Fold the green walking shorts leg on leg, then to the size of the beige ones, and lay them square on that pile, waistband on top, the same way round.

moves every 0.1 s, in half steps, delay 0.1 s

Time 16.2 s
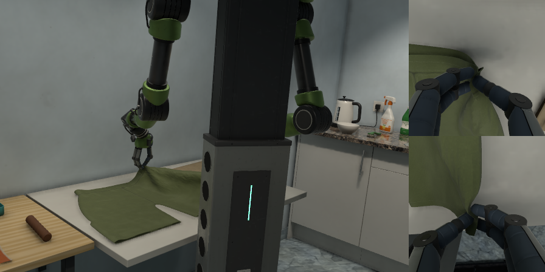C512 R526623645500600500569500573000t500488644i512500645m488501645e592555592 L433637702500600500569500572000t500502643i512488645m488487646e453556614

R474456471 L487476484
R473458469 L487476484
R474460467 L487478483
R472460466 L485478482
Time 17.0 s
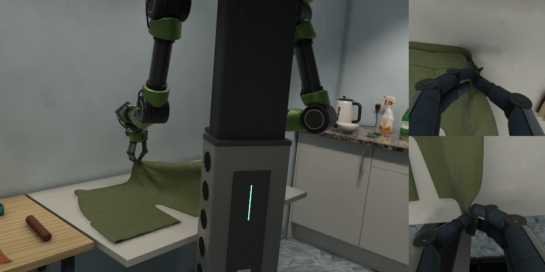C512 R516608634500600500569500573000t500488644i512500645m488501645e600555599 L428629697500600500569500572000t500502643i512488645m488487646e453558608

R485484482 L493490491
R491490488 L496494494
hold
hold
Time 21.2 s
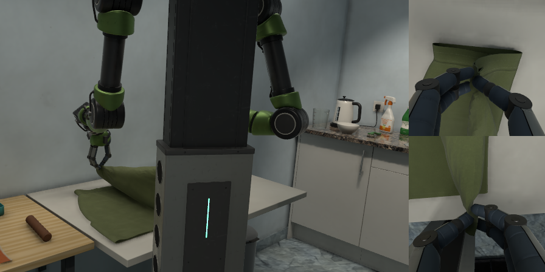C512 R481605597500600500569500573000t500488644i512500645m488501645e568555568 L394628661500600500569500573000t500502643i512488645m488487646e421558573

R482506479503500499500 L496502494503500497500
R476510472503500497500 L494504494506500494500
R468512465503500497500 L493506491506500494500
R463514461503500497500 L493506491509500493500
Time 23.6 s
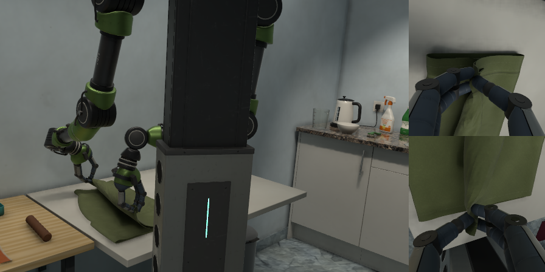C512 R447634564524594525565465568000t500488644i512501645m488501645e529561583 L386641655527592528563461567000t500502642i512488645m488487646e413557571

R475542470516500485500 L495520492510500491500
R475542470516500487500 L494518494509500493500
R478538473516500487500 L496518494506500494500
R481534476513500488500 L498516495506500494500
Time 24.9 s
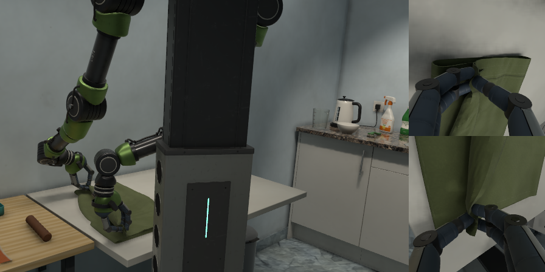C512 R439647557539583540557444560000t500488644i512501645m488501645e501553571 L384647653534587536560450563000t500502642i512488645m488487646e404553576

hold
R503498499500500500500
Rm500480488 Li500521490
R505500498t500520489i500487492m500487492 Lt500485490i500516493m500516493
Rt500504498i500505499m500504499 L503498499t500503499i500502498m500503498
R507502498t500490501i500520501m500519501 Lt500520503i500490501m500491501
R508502501t500486502i500522502m500522502 L503500499t500523503i500487501m500489501
R508502501t500485503i500519502m500520502 Lt500521503i500487502m500488501
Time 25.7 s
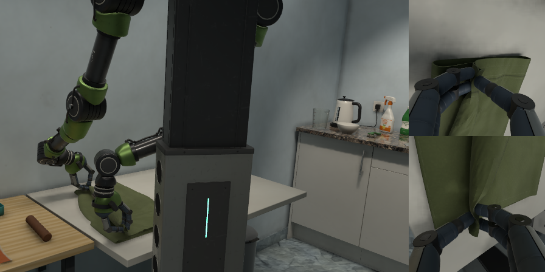C512 R440647557539583540557444560010t500484644i512512645m488511645e502553571 L384647653534587536560450563012t500513644i512484645m488483646e404553577

R508502503t500493501i500509501m500509501 Lt500509501i500494501m500494500
Rt500498500i500503500 Lt500502500m500498500
Lt500499500m500501500
Rt500501500i500499500m500499500
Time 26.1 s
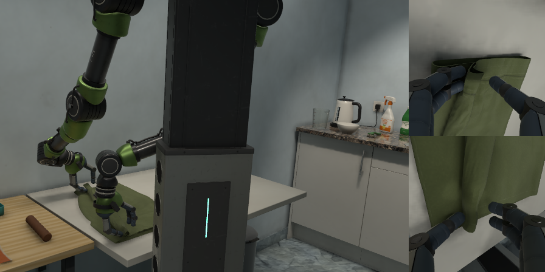C512 R441648557539583540557444560033t500474645i512524647m488524647e502554572 L384647653534587536560450563034t500526645i512476647m488475646e404553577

hold
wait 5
L505498498
hold
hold
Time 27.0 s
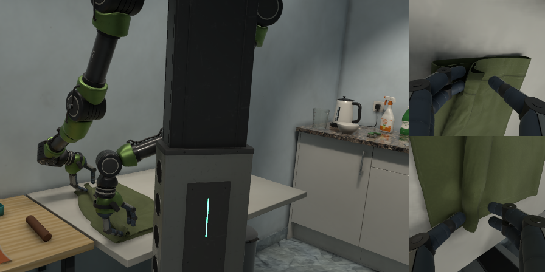C512 R441648557539583540557444560032t500475645i512524647m488524647e502554572 L384647653534587536560450563032t500525645i512476647m488476646e404553576

hold
R504498499497500503500 L505496498499500504500
R506494502493500508500 L506494496495500507500
R508492507487500512500 L510490495490500509500
R511490510483500517500 L513488494484500513500
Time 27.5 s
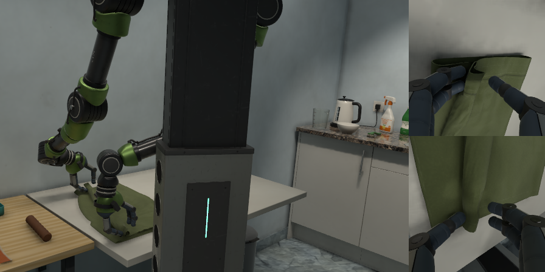C512 R441648557537584539558446561032t500475645i512524647m488524647e504555573 L384647653533588535560452564032t500525645i512476647m488476646e406554575

R512488515477500522500 L516488491481500517500
R513488516474500525500 L519488488480500520500
R511488517473500526500 L520490486477500522500
R509490516473500526500 L522490487477500522500
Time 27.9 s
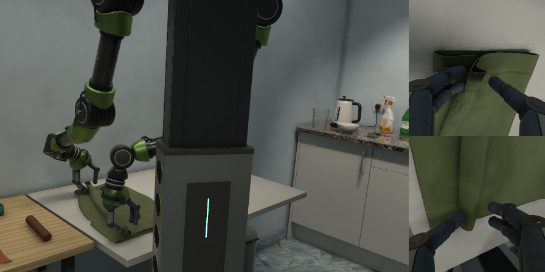C512 R442646559526593527564462567032t500475645i512524647m488524647e517559579 L386646651524594525564465568032t500525645i512476647m488476646e413557570

R508492518473500526500 L522492487477500522500
R506494517471500526500 L523492485477500522500
R506496517473500526500 L521494484477500522500
R505498517474500525500 L523496483477500522500
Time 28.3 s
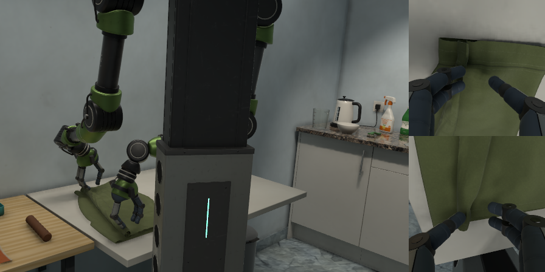C512 R443645562511599511568485572032t500475645i512524647m488524647e530561583 L389644649511599512568484571032t500525645i512476647m488476646e420559566

R505500517477500523500 L524498481479500522500
R502500518480500520500 L527500478480500520500
R499502519481500518500 L526502475480500520500
R498504518481500518500 L527504474478500520500
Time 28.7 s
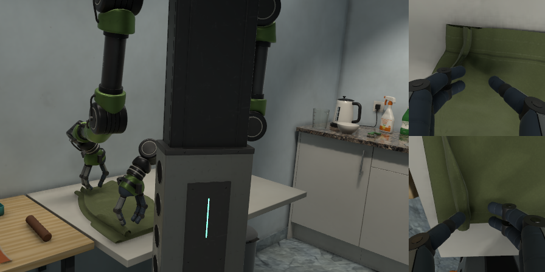C512 R443645565496600496569506572032t500475645i512524647m488524647e539562585 L393644645498600498569503572032t500525645i512476647m488476646e425560563

R498508518481500518500 L525506471478500520500
R496508518481500518500 L525506471480500520500
R494508517482500519500 L524508470480500520500
R493508514483500517500 L521508471481500518500
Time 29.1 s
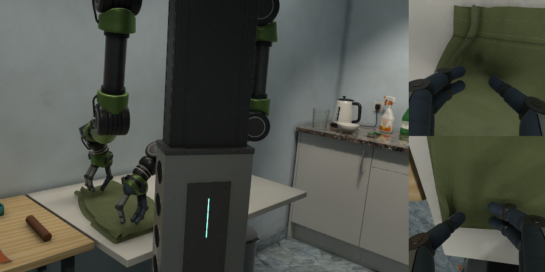C512 R442646568485598484567522571032t500475645i512524647m488524647e542562585 L397645640486598485567521571032t500525645i512476647m488476646e428561561

R491510507487500512500 L515508471484500513500
R487510500493500508500 L507508469491500507500
R484508490 L500508466
R480506484 L496508464
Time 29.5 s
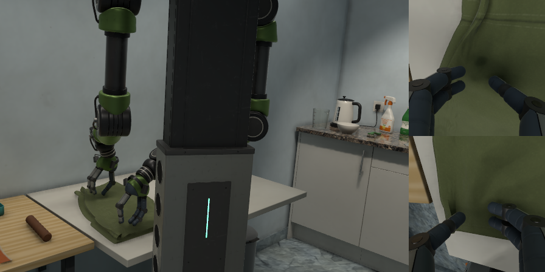C512 R440647570477594475565534568032t500475645i512524647m488524647e541562584 L400647635477594476565534568032t500525645i512476647m488476646e429561559

R481504482 L493504466
R478502484 L491500465
R480500484 L491500465
R480498486 L489498466
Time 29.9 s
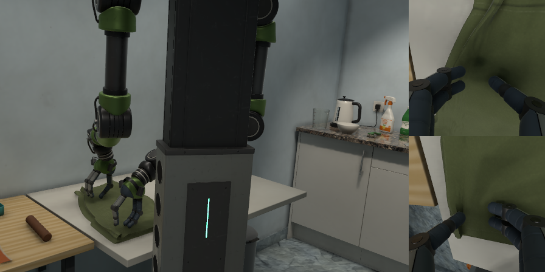C512 R436648567476594475565534568032t500475645i512524647m488524647e536562585 L398648628477594475565534568032t500525645i512476647m488476646e431562554

R480498486 L489500466
R478498484 L489498466
R480500484 L489498466
R480500484 L488498464
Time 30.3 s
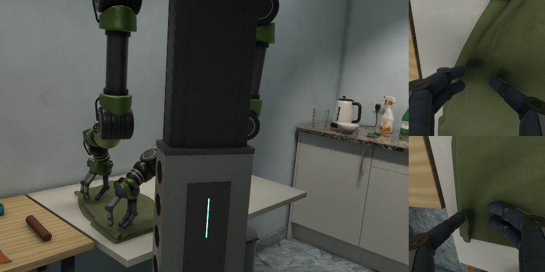C512 R432648565476594475565534568032t500475645i512524647m488524647e533561585 L396648623477594475565534568032t500525645i512476647m488476646e433562551

R480500484 L487498465
R481498482 L487500465
R481498482 L486500467
R480498484 L486498467
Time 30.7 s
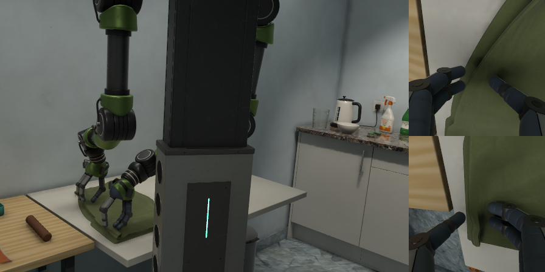C512 R429648562476594475565534568032t500475645i512524647m488524647e529561585 L394648617477594475565534568032t500525645i512476647m488476646e434562547

R480498484 L486498467
R483498483 L486498467
R481498482 L486496467499500502500
R481498482 L484496469
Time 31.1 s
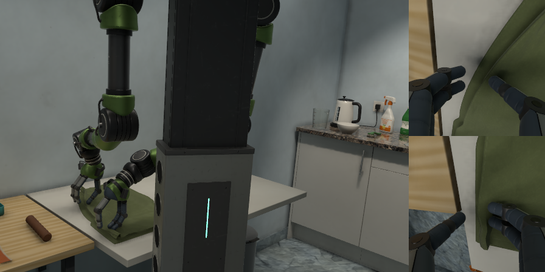C512 R424648559476594475565534568032t500475645i512524647m488524647e525561585 L390648610477594475565534568032t500525645i512476647m488476646e437561544

R481498482 L484496467
R483496483 L484498469
R485496484 L487496472
R488496487 L488496474
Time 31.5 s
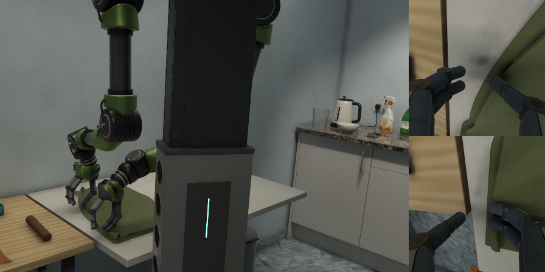C512 R421648557476594475565534568032t500475645i512524647m488524647e522560584 L388648606476594475565534568032t500525645i512476647m488476646e439561542

R489496490 L490496479
R493498491 L495498485
L497498490
hold
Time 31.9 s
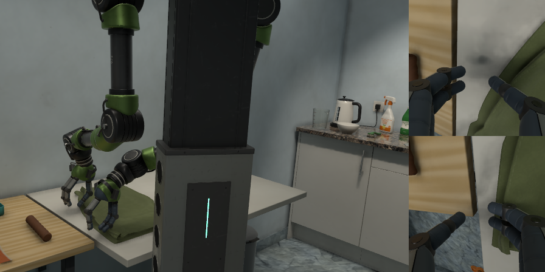C512 R419647555476594475565534568032t500475645i512524647m488524647e519560584 L385647602476594475565534568032t500525645i512476647m488476646e440561541

hold
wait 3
R504496499 L502496505
R504492499 L500490511
R508486501 L498484516
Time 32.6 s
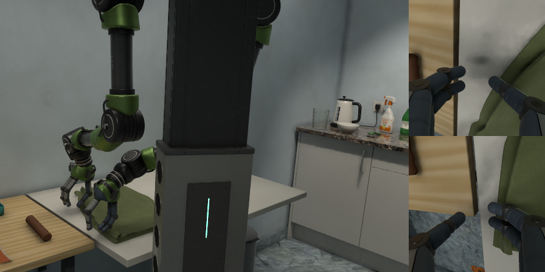C512 R419647554476594475565534568032t500475645i512524647m488524647e519560584 L385647601476594475565534568032t500525645i512476647m488476646e440561541

R510482502 L498480523
R513478500 L498476529
R513476500 L496474535
R515480499 L496476539
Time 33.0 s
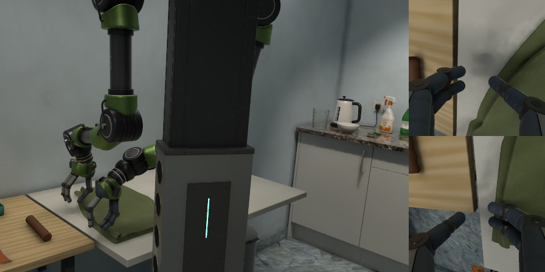C512 R420645555476594475565534568032t500475645i512524647m488524647e522560584 L385644605476594475565534568032t500525645i512476647m488476646e439561543

R515484499 L498482540
R515490499 L498488540
R517494500 L498494542
R519498501 L499496542
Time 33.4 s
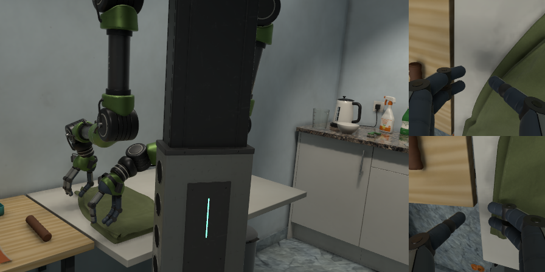C512 R422641555476594475565534568032t500475645i512524647m488524647e526561584 L384641613476594475565535568032t500525645i512476647m488476646e435562547

R519498501 L501498545
R522498499 L503498546
R522498499 L503498546
R522498499 L502496548
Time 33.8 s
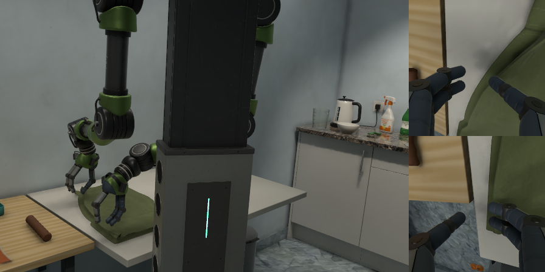C512 R425641555476594475565534568032t500475645i512524647m488524647e529561584 L383641621476594475565535568032t500525645i512476647m488476646e431562552

R522498499 L503496546
R523500500 L504496548
R522498499 L504498548
R522498497 L504498548
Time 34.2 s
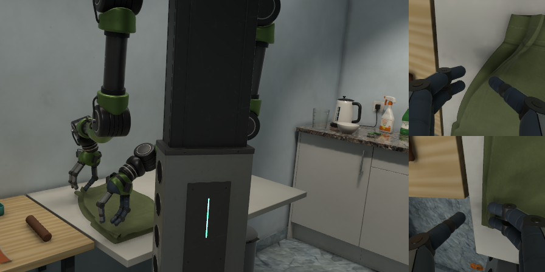C512 R429641555476594475565534568032t500475645i512524647m488524647e534562585 L384640630476594475565535568032t500525645i512476647m488476646e427561560

R522498497 L503498546
R524498498 L503498544
R523500500 L501498543
R523500500 L501496543
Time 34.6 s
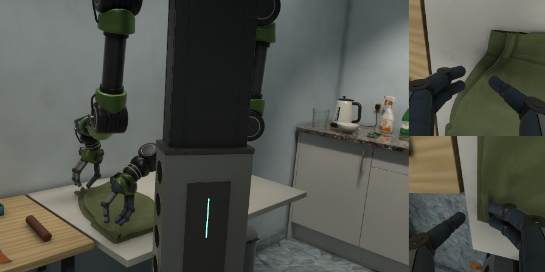C512 R433641555476594475565534568032t500475645i512524647m488524647e538562585 L384640639476594475565535568032t500525645i512476647m488476646e424560567

R522500499 L500498540
R522500499 L499500538
R522504499 L497504537
R522514499 L496516535
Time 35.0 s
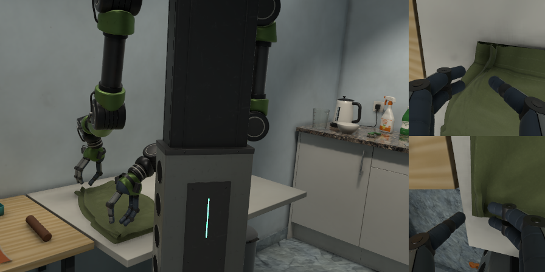C512 R436641555476594475565534568032t500475645i512524647m488524647e541562585 L384640645476594475565535568032t500525645i512476647m488476646e422558573

R520524499 L495526532
R511534493 L493536519
R500534489 L490536503
R488526481 L484526486
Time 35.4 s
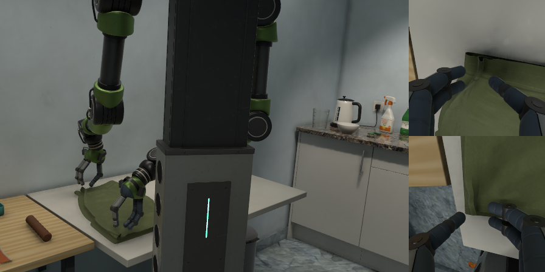C512 R440645555476594475565534568032t500475645i512524647m488524647e542561585 L383645651476594475565535568032t500525645i512476647m488476646e419556580

R479516475 L477514477
R475508470 L473504469
R472502466 L471500464
R473500464 L469498463
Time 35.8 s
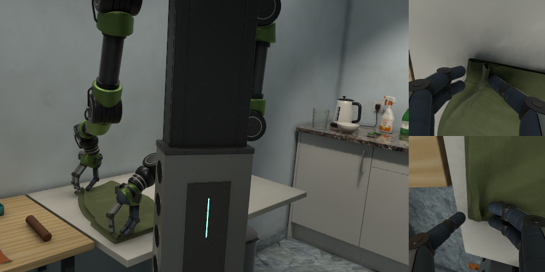C512 R436649551476594475565534568032t500475645i512524647m488524647e537562585 L379648648476594475565534568032t500525645i512476647m488476646e417555580

R470500466 L469498463
R470500466 L470498466
R471496468 L471496468t500499500
R478492473 L477490470
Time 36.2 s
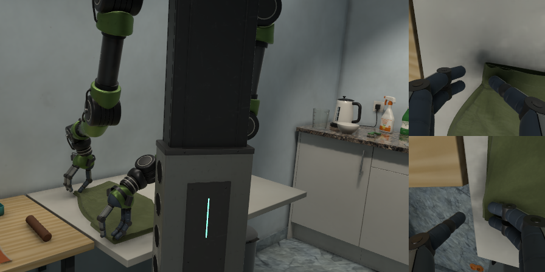C512 R431649545476594476565534568032t500475645i512524647m488524647e530561584 L373648642476594475565534568032t500525645i512476647m488476646e417556576

R482484479 L480484474
R489482483 L485482482
R493482489 L491484488
R498488495 L496488494
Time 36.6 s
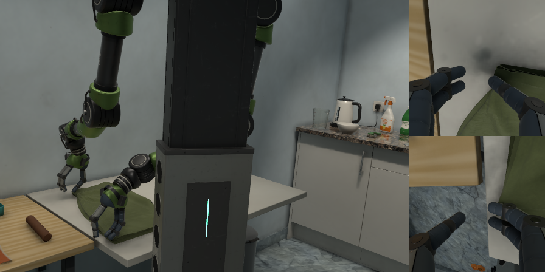C512 R427647541476594475565534568032t500475645i512524647m488524647e527561582 L369646638476594475565534568032t500525645i512476647m488476646e417557573

hold
hold
hold
hold
L503498499
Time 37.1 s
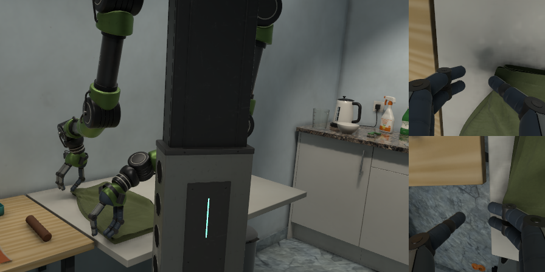C512 R426645541476594475565534568032t500475645i512524647m488524647e527561582 L368645637476594475565534568032t500525646i512476647m488476646e417557572

R502496501t500494500i500506500m500506500 L503496499t500506500i500494500m500494500
R503486510t500489500i500511500m500511500 L505488498503500497500t500512500i500490500m500489500
R503472522501500498500 L505476498506500494500t500513500
R505456538503500497500 L508464496512500490500t500507500
R506446553503500497500 L507458498516500487500t500501500
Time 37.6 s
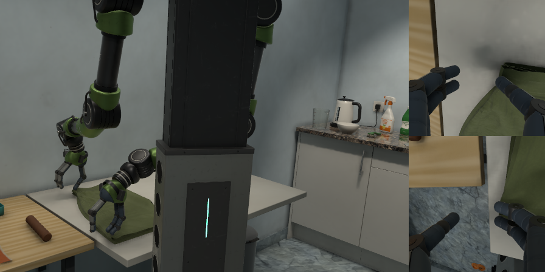C512 R426642543477594475565534568051t500466645i512533647m488533647e528561583 L369643637479595477566531569053t500537646i512467647m488467647e417558571

R508450571506500496500 L510462497516500487500t500498500
R509458586 L511470498513500488500
R512470596506500496500 L511478498510500491500
R512474602504500495500 L513482500507500492500
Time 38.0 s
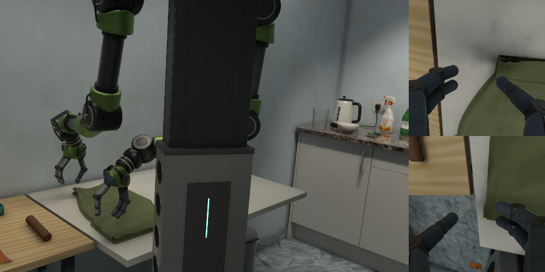C512 R427634556479595478566531569053t500464645i512534647m488534647e533561584 L370637637486598486568519571053t500536646i512466647m488466646e419559567

R514480607506500496500 L513486500506500494500
R515482612506500496500 L511488498506500494500
R516484614506500496500 L511488498506500494500
R513484616 L511488498506500494500
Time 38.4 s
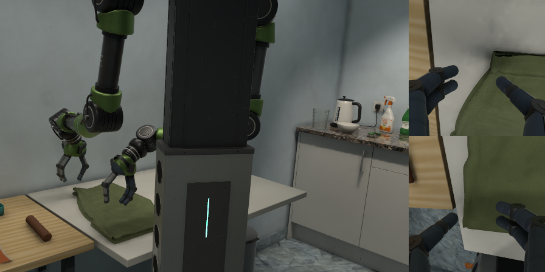C512 R430631576481596480566527570053t500464645i512534647m488534647e535562585 L372635637491599490568514572053t500536646i512466647m488466646e420559565

R513488617504500495500 L513490498506500494500
R511490617506500496500 L513492498506500494500
R504492617506500496500 L513494498506500494500
R501494613506500496500 L514494497506500494500
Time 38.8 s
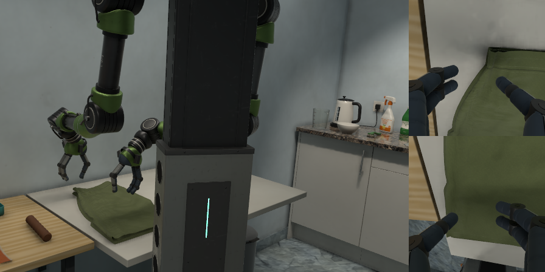C512 R432628597484597482567524570053t500464645i512534647m488534647e532561587 L374633637494600494569508572053t500536646i512466647m488466646e421560564

R496496611506500496500 L516494497506500494500
R494498609506500494500 L516494497506500494500
R488498608506500494500 L516494497506500494500
R484498609506500494500 L517494495506500494500
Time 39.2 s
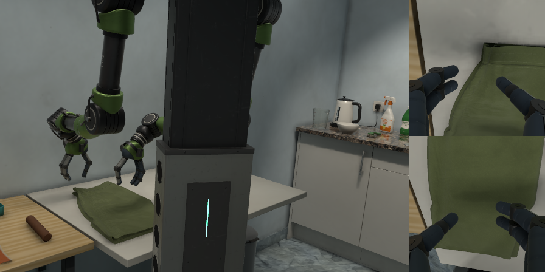C512 R431628617486598485567520571053t500464645i512534647m488534647e524560593 L377632637498600498569502572053t500536646i512466647m488466646e422560562

R479498610506500496500 L518496496506500494500
R477498609506500496500 L518496496507500492500
R476498608506500496500 L518496496509500493500
R472498607506500494500 L519494494508500495500
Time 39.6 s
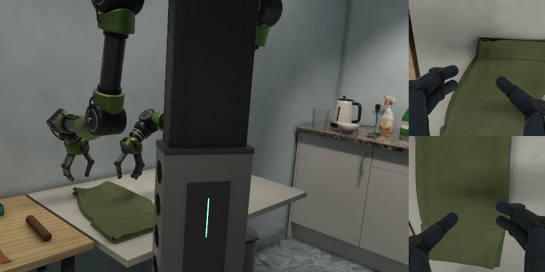C512 R427628637489599488568516572053t500464645i512534647m488534647e513556603 L379632637503600502569496572053t500536646i512466647m488466646e423561560

R473498599506500496500 L519496494506500496500
R474496584506500496500 L517498494504500495500
R481498563 L514498497504500495500
R486496544505500498500 L510498497
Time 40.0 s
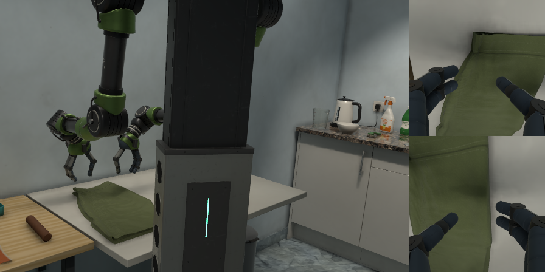C512 R422628655492599491568512572053t500464645i512534647m488534647e501548616 L382631636506600506569491572053t500536646i512466647m488466646e425561558

R494498523 L507498498503500499500
hold
hold
hold
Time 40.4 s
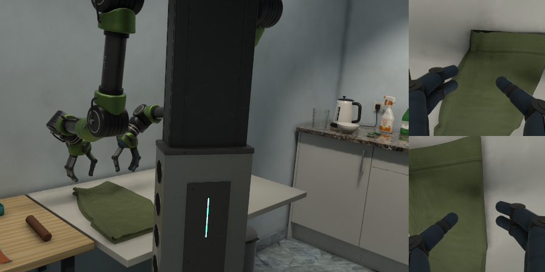C512 R421628659493599492568510572053t500464645i512534647m488534647e497544621 L383631636507599507569490572053t500536646i512466647m488466646e426561557

hold
L503498499
hold
Re502506501 L503496499
Re505516498
R503496497e506524496 Le501520498
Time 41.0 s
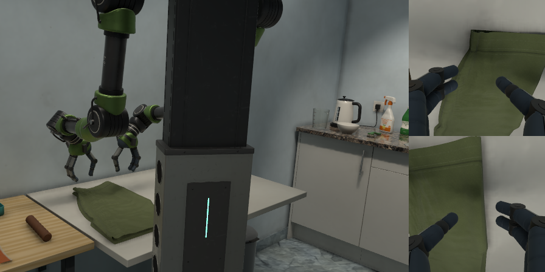C512 R421628659493599493568510572053t500464645i512534647m488534647e497544621 L383631636507599507569490572053t500536646i512466647m488466646e426561557

Re508530495 Le501524498
Re508536495 Le501528498
Re508542495 Le501536498
Re508546495 Le501540498
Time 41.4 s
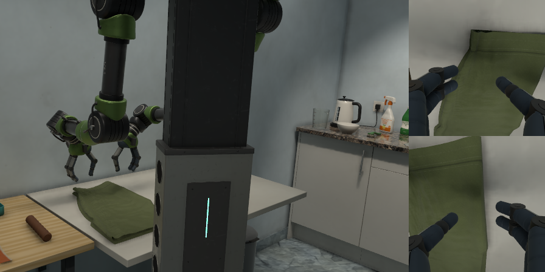C512 R421628659493599493568510572053t500464645i512534647m488534647e499550620 L383631636507599507569490572053t500536646i512466647m488466646e426565557

Re508550496 Le500544500
Re506552496 Le500548500
Re505554498 L503496499e499550502
Re505554498 Le499550502
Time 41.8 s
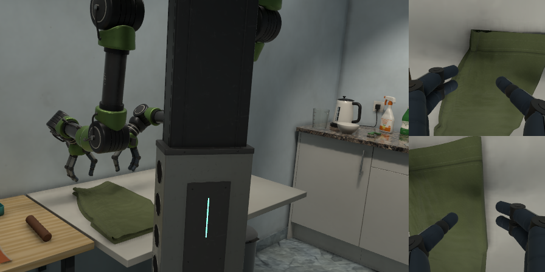C512 R421628659493599493568510572053t500464645i512534647m488534647e500559619 L383631636507599507569490572053t500536646i512466647m488466646e427573556

Re503552499 Le497550503
Re502550501 Le497550503
Re499550502 Le496550505
Re499550502 Le494550506
